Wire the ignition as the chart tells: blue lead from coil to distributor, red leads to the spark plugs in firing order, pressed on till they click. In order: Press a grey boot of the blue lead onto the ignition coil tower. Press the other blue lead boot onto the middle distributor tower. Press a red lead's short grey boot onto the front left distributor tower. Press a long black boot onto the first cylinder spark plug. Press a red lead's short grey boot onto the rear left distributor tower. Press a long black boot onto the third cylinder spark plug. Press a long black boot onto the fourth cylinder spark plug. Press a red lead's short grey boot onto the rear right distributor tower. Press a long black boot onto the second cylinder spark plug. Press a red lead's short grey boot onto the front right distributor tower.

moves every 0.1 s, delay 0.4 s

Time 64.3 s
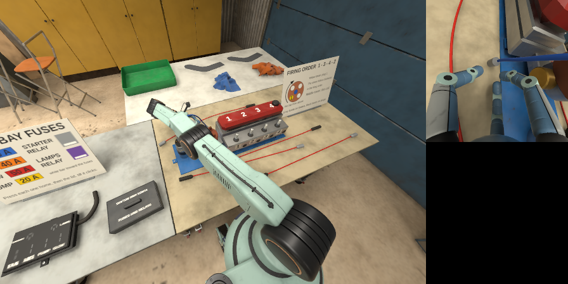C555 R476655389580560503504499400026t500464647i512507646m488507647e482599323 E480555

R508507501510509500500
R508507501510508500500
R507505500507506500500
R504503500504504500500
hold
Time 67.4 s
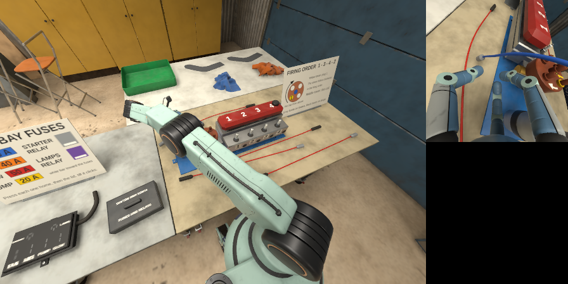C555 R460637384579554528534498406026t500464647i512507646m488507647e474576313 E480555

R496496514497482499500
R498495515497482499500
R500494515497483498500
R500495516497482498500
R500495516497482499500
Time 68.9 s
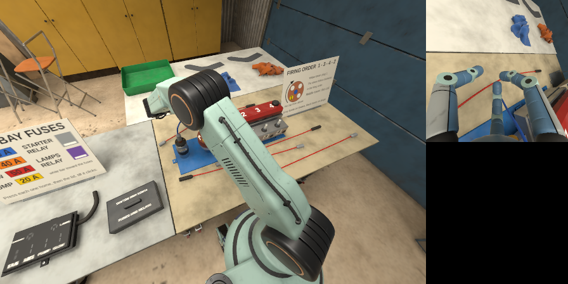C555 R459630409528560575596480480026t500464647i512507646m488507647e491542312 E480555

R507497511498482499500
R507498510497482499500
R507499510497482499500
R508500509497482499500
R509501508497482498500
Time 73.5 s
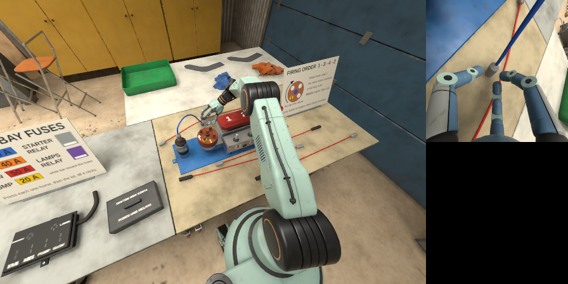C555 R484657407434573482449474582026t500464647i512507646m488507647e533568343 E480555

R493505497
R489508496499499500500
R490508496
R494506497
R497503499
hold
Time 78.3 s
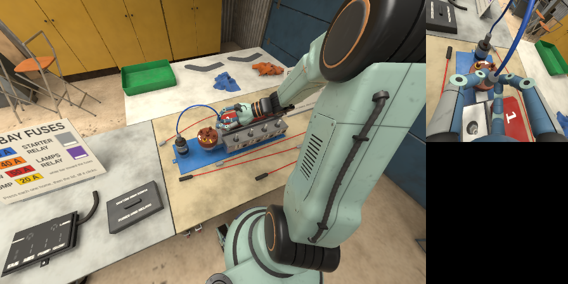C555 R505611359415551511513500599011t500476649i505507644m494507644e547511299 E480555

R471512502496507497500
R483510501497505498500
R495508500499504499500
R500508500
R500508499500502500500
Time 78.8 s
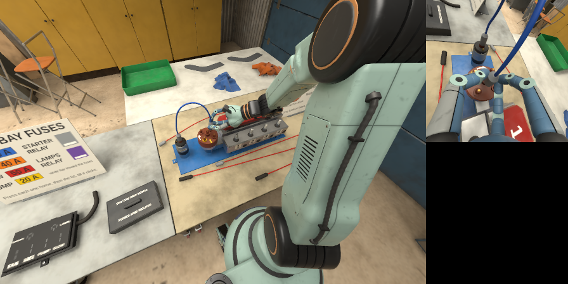C555 R493617360418555515522506597011t500476649i505507644m494507644e542511299 E480555

R500509500500503500500
R500510500
R500510500500501500500
R499509501500500500500
R499509502500494500500
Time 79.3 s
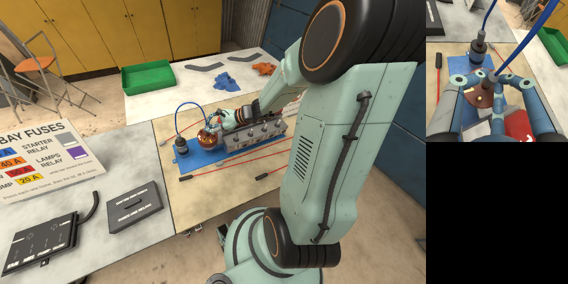C555 R492621360420556519528506596011t500476649i506506644m494507644e541512301 E480555

R498509502501487499500
R498508502501484499500i485489489
R499507502500486499500
R499507500500498499500
R499507499500509499500
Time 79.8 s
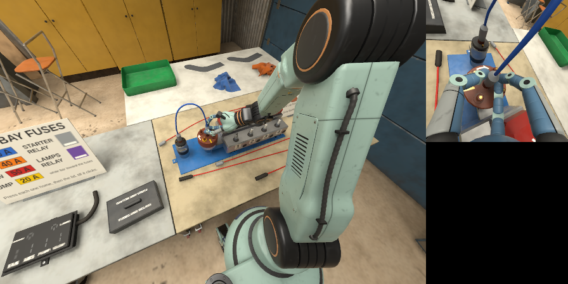C555 R492624360418556512519506598011t500476649i507505644m496506643e541515306 E480555

R500506498500514500500
R500506498500514500500
R499506500500503499500
R499505501501491499500i482489488
R499505501500491499500m509488492
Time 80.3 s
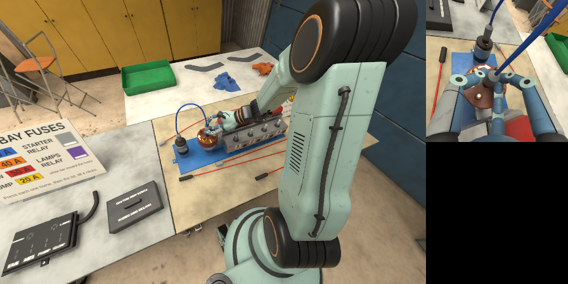C555 R492625360418555514521507598011t500476649i508505644m497506642e541516307 E480555

Ri483489488m510488491
hold
hold
R500500500
R500496499
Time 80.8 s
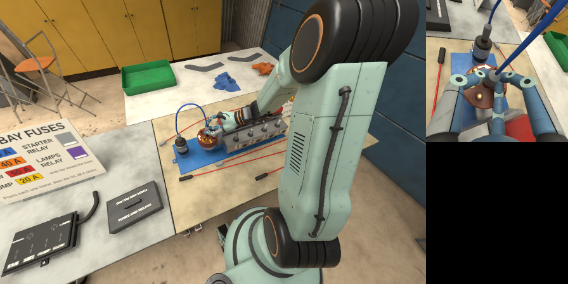C555 R492625360418556510517507598010t500476649i508505644m498506642e541516308 E480555

hold
R500497499i484489489
hold
hold
Rt500502497i505501502m497501500
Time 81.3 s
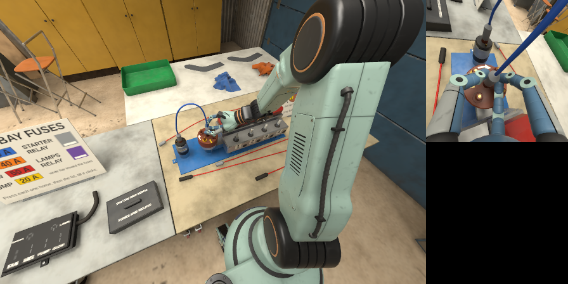C555 R492625359418556510517507598010t500476649i507506644m497506642e541516306 E480555

Rt500486498m490506501
Rt500489496m492505500
Rt500487497i505500502m491505500
Rt500489500i505499502m497502501
R500501500t500494502m501499501
Rt500499502i499500500m503497501
Rt500504501m502496502
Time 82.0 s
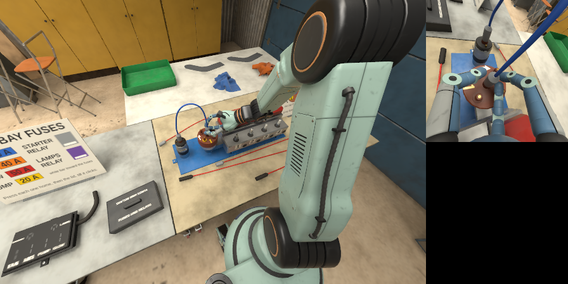C555 R492624360418556510517506598026t500466646i511507646m489511643e541515306 E480555

Rt500505500i497500499m501496502
Ri498500499m500497502
hold
Rm500497502
R501499500m500496502
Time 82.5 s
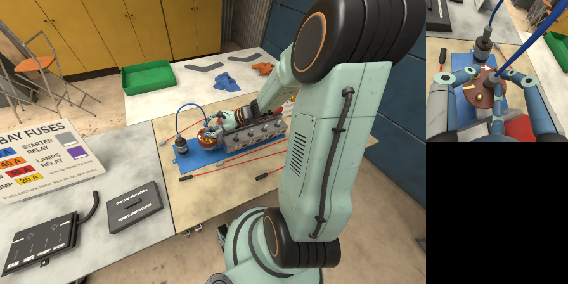C555 R492624359418556510517507598030t500461647i513507647m488509645e541515306 E480555

R508493502m499495501
R515487504499501500500m499495499
R518487502495505499500m500498498
R517490500492509499500m500502499
R512496497490511499500t500501500m500504500
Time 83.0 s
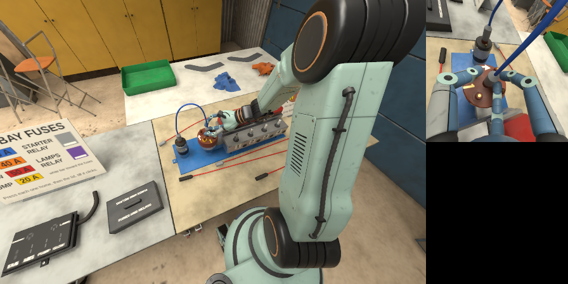C555 R493623360418556510517506598026t500463647i512507647m488506648e542515305 E480555

R508502495488512498500
R506505494487513498500
R506505493488513498500
R506505493488513499500
R505505493488513499500
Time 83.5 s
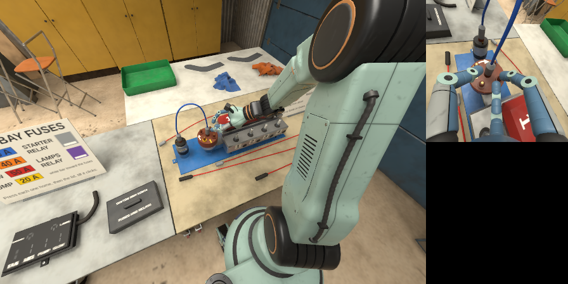C555 R501619360421560515533521592026t500464647i512507647m488506647e544511299 E480555

R505505494488513498500
R505506493488513498500
R505506492488513499500
R505506492488513499500
R505506492488514498500
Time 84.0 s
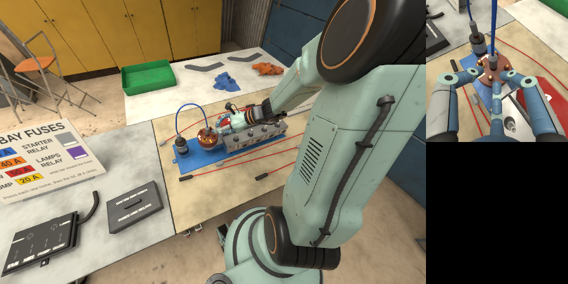C555 R505622356428567520558541571026t500464647i512507647m488507647e544509295 E480555

R505507492488514498500
R504507492489514499500
R504507492489514499500
R505507492488514499500
R505508492488513499500
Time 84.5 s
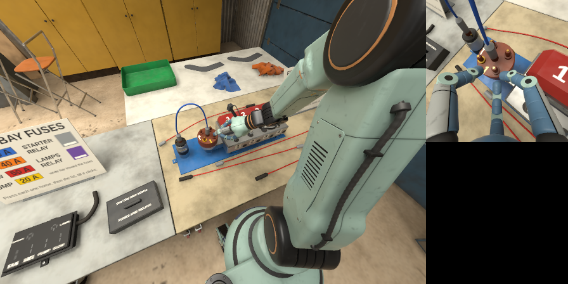C555 R507626352435572523573551546026t500464647i512507647m488507647e543507291 E480555

R504508492489513499500
R503508492489514499500
R503508492489514499500
R503508492489514499500
R503509492489514499500
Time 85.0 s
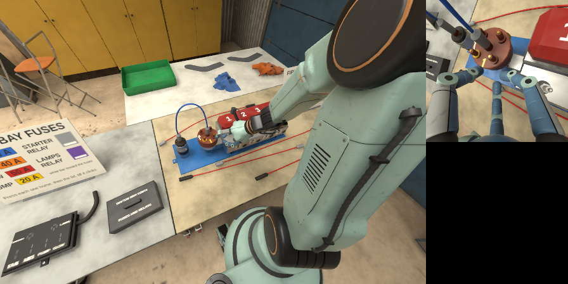C555 R510630347442578523581557513026t500464647i512507647m488507647e542506289 E480555

R502510492489514499500
R502510493489514499500
R501510493489514499500
R501511494490514499500
R500511494490514499500
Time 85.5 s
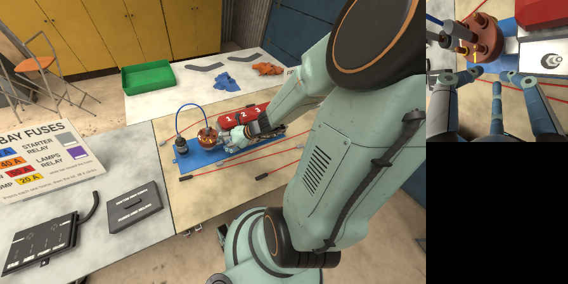C555 R512635342449584521581554479026t500464647i512507647m488507647e541506288 E480555

R500511494489514499500
R499512494489515499500
R498512494490515499500
R498512494490515499500
R498512494490514499500
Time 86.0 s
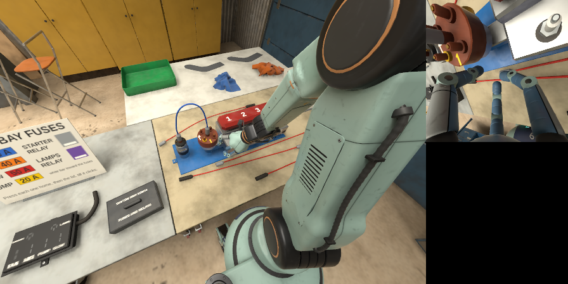C555 R513641339456588517572546447026t500464647i512507647m488507647e540507291 E480555

R497513494490515499500
R497513494490515499500
R497512494490514499500
R496511494491513499500
R496510495493511499500
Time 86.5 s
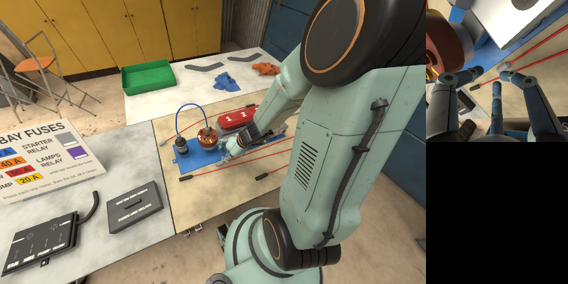C555 R512648335462592511553532421026t500464647i512507647m488507647e537509296 E480555

R496508497494509499500
R497507498495507500500
R499504499498504500500
hold
hold
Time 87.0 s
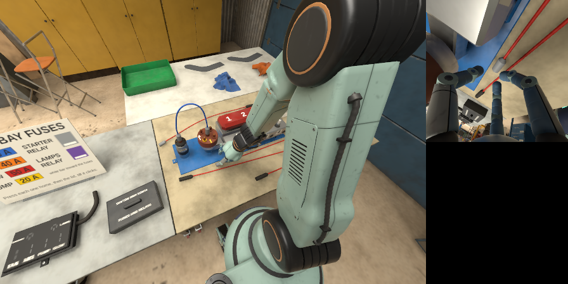C555 R510654332466594506533518407026t500464647i512507647m488507647e535512301 E480555

hold
R501512498500497500500
R503523497500494499500
R502522500
R500515502501498500500
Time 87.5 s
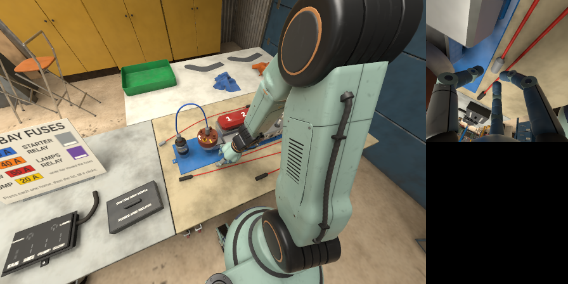C555 R510655332466594505530516406026t500464647i512507647m488507647e534513302 E480555

R499509503
R499504505
R499504503
R500506501
R500505500
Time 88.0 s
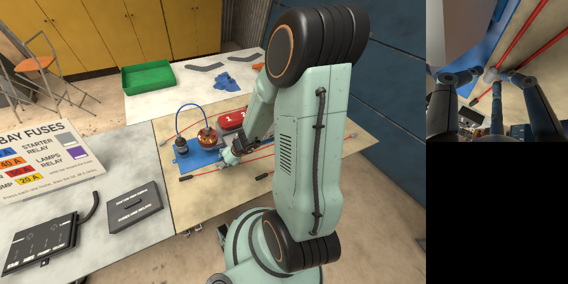C555 R510664332466594503536516408026t500464647i512507647m488507647e533520311 E480555

R500504500i503501502
R499503500i506503504
Rt500500499i509505505
Ri510506506
Rt500501499i512507506
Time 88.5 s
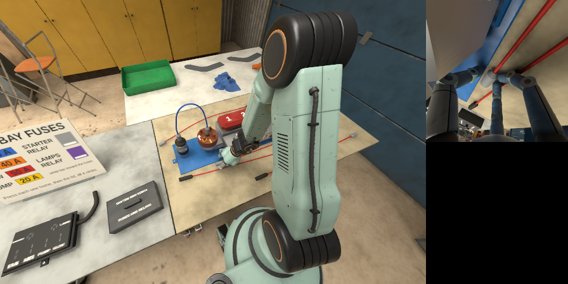C555 R510666332466594503536516408024t500464647i509505644m488507647e532522314 E480555

Ri514508506
R500502501t500500501i516510507
Ri518511507
R501501501i519512507
hold
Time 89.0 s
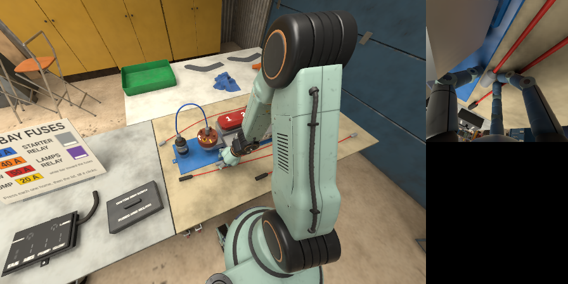C555 R510666332467594503536516408023t500465646i509505645m488507647e532522313 E480555

Ri519511507
hold
Rt500510499i511505505m508495497
Rt500514502i504501503m514492492
Rt500522496i498498502
Rt500523493i485490490m511493491
R500504500t500527490m512490489
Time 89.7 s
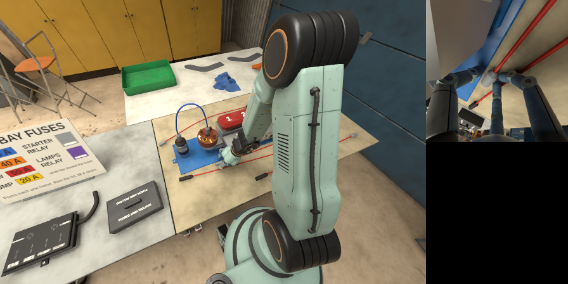C555 R510666333466594503536516408024t500465647i510506645m488507647e533521313 E480555

Rt500524491i486491490m513485487
Rt500523491m512484487
Rt500522491i487490491
Ri486490490
hold
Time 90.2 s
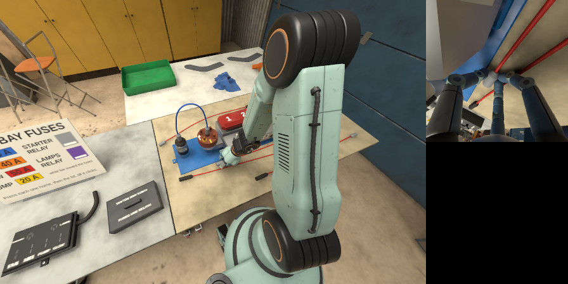C555 R510665333466594504536517408012t500476648i508506646m497506643e533521313 E480555

Rt500521492
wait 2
R499495498
R499486498
R496478499501501498500
R494477499504502495500
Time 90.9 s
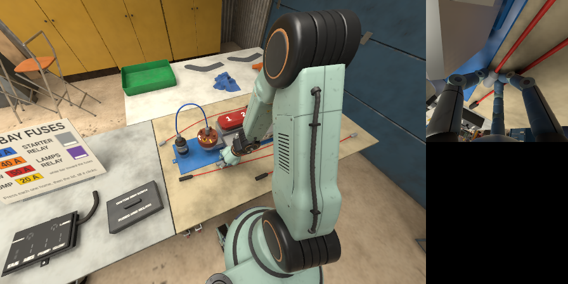C555 R510665333466594504536517408012t500475648i508506646m497506643e533521313 E480555

R490487497505502492500
R487497495506502489500
R486502492505502488500
R486502488504502486500
R484498485506502485500
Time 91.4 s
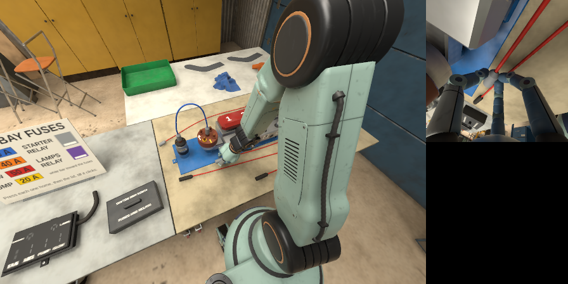C555 R508656333473596510535519408012t500476649i508506646m497506643e531513301 E480555

R481491483508502485500
R480480477508502486500
R481471470506501487500
R484468464501500491500
R485468460497500495500
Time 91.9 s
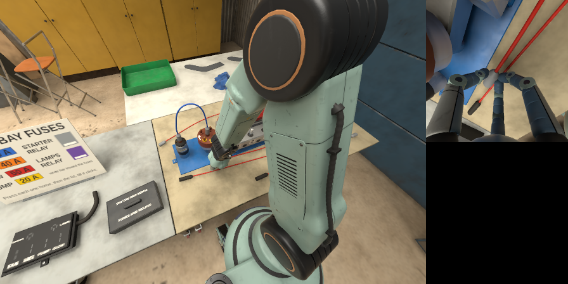C555 R500653325503597524537521409011t500476649i508506646m497506643e519511291 E480555

R485467460494499498500
R484466462493497501500
R484463465493494505500
R484462473493491505500
R485464499496489500500
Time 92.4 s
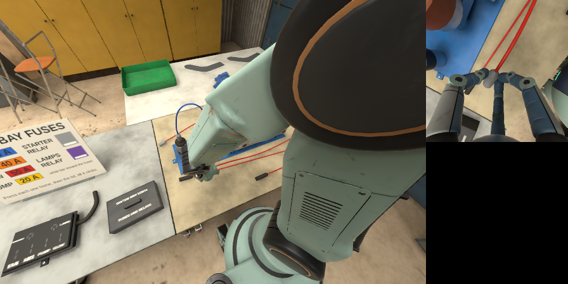C555 R492637307514596524539517410011t500476649i508506646m497506643e525503272 E480555

R485470527500487495500
R486481541504488490500
R489491542507490486500
R492498539509492485500
R494501536511494485500
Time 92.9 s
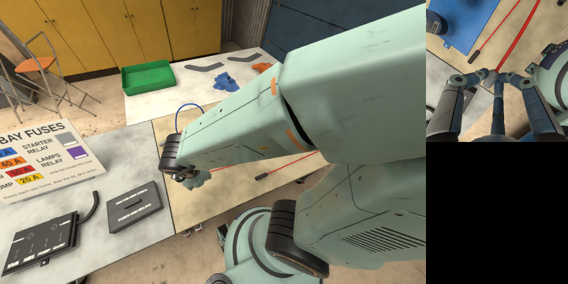C555 R484618301510598518554510417011t500476649i508506646m497506643e538500264 E480555

R496503531512494486500
R497505527512494486500
R498506523513494487500
R499506520514494487500
R501505516514494488500
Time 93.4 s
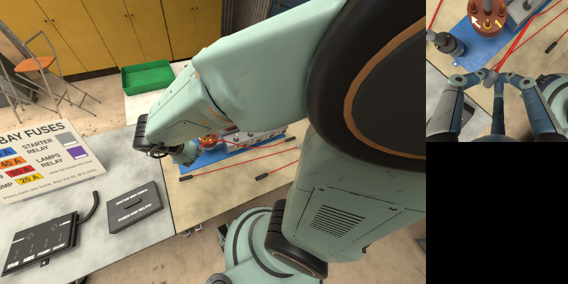C555 R480616321531588535568505427011t500476649i508506646m497506643e521504272 E480555

R501504513514493488500
R502503509513493489500
R502503507513493489500
R503502505514493489500
R503501503514493489500
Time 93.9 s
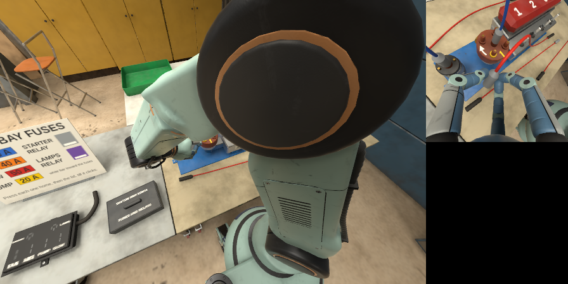C555 R480617332545567559578504437011t500476649i508506646m497506643e507510276 E480555

R504501502512493490500
R503500501510494492500
R503500500509495494500
R502500500507497495500
R501500500504498497500
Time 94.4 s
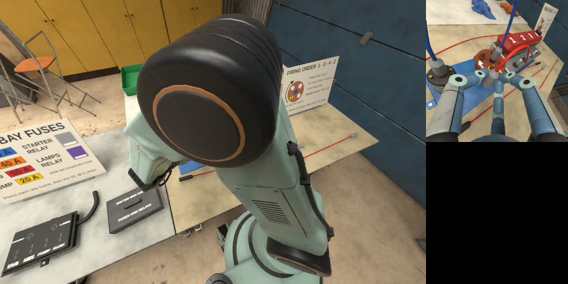C555 R482617336546541579586501449011t500476649i508506646m497506643e496516277 E480555

hold
hold
hold
hold
hold
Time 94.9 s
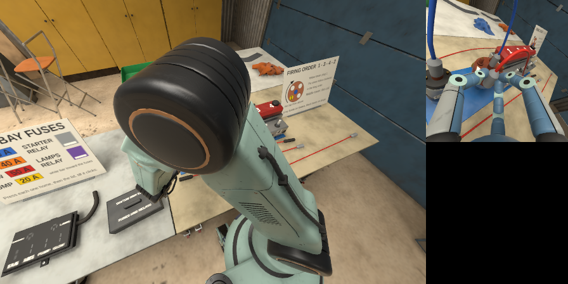C555 R483616336544529585589500454011t500476649i508506646m497506643e491519277 E480555

hold
R506501510501502501500
R512502520502505502500
R515503525503506502500
R515503523503505501500
R509505514502504501500
R503507505501503501500
R499507500500502500500
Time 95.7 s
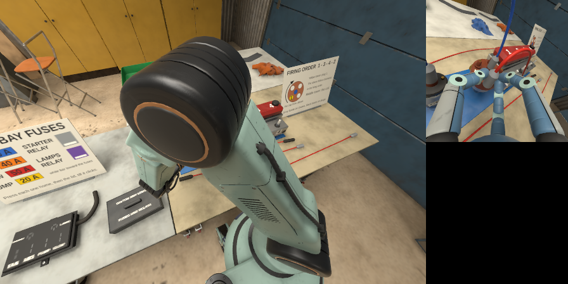C555 R486617342547529583587503450011t500476649i508506646m497506643e492520282 E480555

R499508499500502500500
R500509500500502500500
R500510501500502500500
R500510500
R500509500
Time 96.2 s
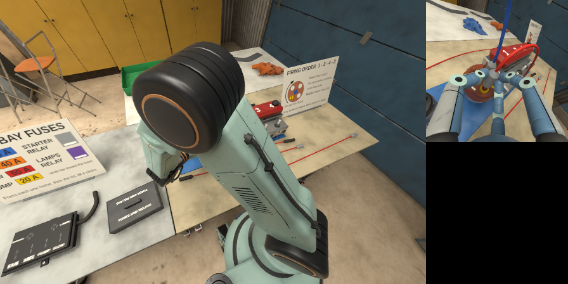C555 R489620347552527581583505445011t500476649i508506646m497506643e490524285 E480555

R502508501499494500500
R504508501499487499500
R505508501499484499500
R504506501499486500500
R502506501499497500500
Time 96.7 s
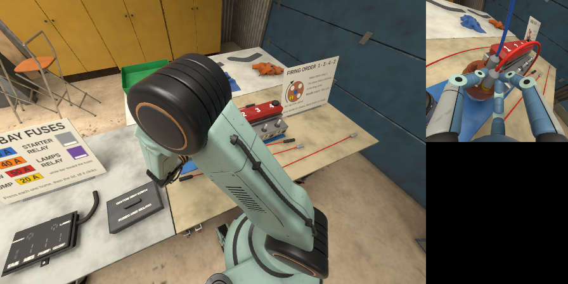C555 R489624347553527581582506444011t500475649i509505646m499506641e487526287 E480555

R499506501498509499500
R498506502498515499500
R498506502498514500500
R501505501499503499500
R503505501499492499500
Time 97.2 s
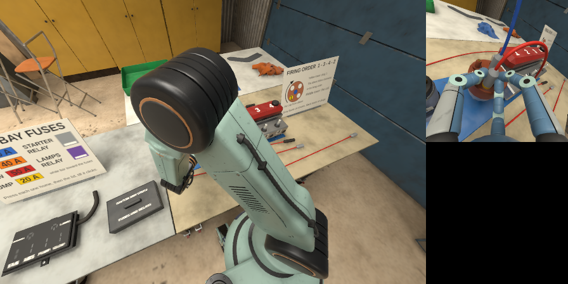C555 R489626347539526588590506458011t500474649i510504645m500505640e487526287 E480555

R503504501498492500500
R502504501
hold
hold
R501500500
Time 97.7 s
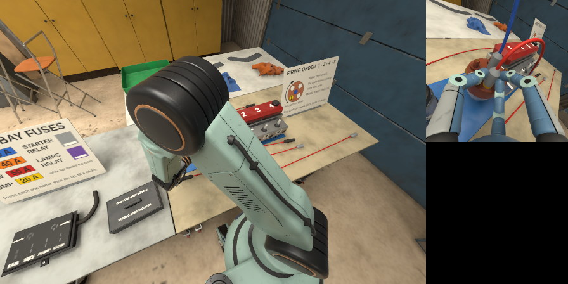C555 R489626347545526586588506452012t500475649i511505646m501505640e487526287 E480555

R500497500
R500497500
R501498500500500499500
hold
hold
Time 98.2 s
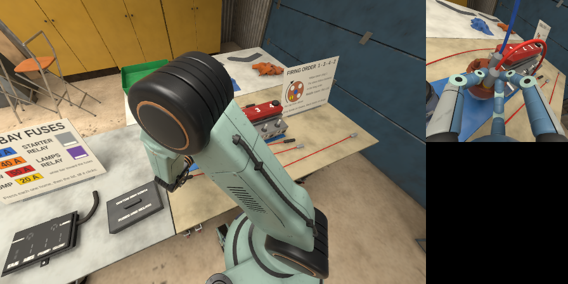C555 R489625347544528585588506453012t500475649i510505645m500505641e488525286 E480555

hold
Rt500486499i503502501m487508505
Rt500486497m486509505
R500499499t500488496m486509506
Rt500487498m494504502
Rt500497501m500498501
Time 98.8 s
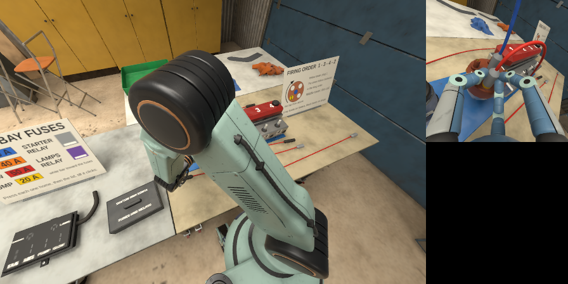C555 R489625347544527585588505453012t500474649i509505645m498505641e488525286 E480555

Rt500502501m503495500
Rt500506500m503495500
Rt500505500m502496500
hold
hold
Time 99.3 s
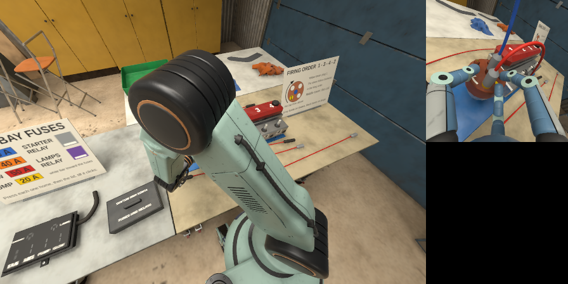C555 R489625347544527585588505453032t500459647i512507646m487511646e488525286 E480555

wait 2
R497493491
R496485482499499499500
R499473482496497496500
R506462488494495493500
R516456499492494491500
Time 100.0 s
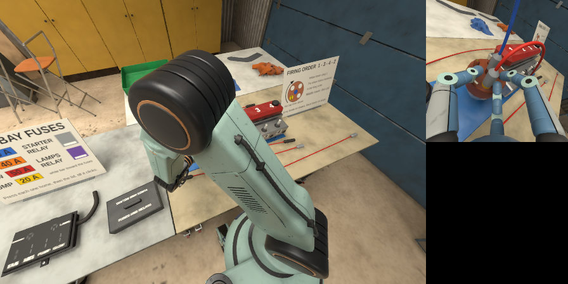C555 R489625346544527585588505453026t500464647i512507646m489507646e489524284 E480555

R523454508491492489500
R529457515491491487500
R532464518491491487500
R532473521491491487500
R533480524491490487500
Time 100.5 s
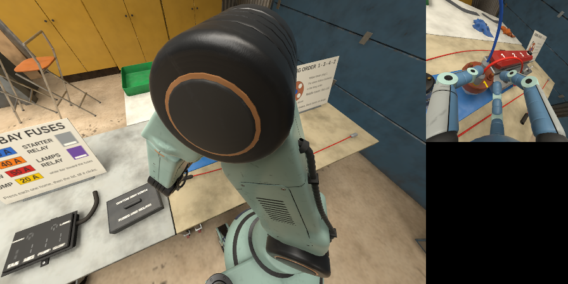C555 R493606341540532586591490461026t500464647i512507646m489507646e511508275 E480555

R534487527491489487500
R533493527492490487500
R533498528492490486500
R533503528491490486500
R533508526491489487500
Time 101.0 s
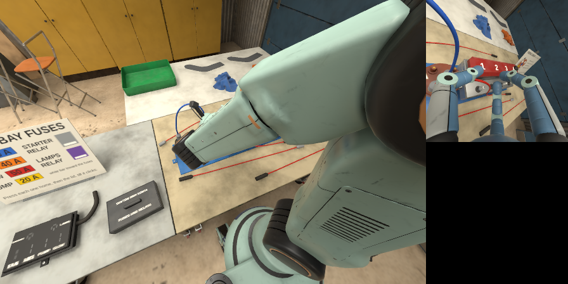C555 R510591352534539586591462482026t500464647i512507646m489507646e537500265 E480555

R533511523492489487500
R533516519492490487500
R533519516491490487500
R534522514490489487500
R533523510491489488500
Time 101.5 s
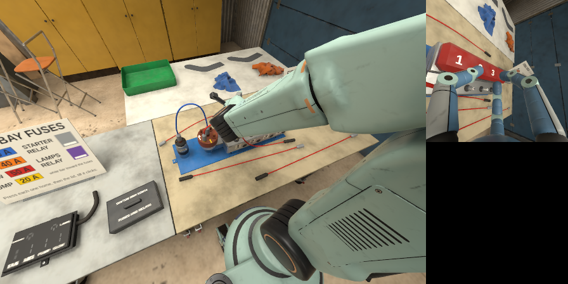C555 R529592367528546584579439507026t500464647i512507646m489507646e541500263 E480555

R533524506491490488500
R533525503490490488500
R533525500490490488500
R533525498490490488500
R532526497490489489500
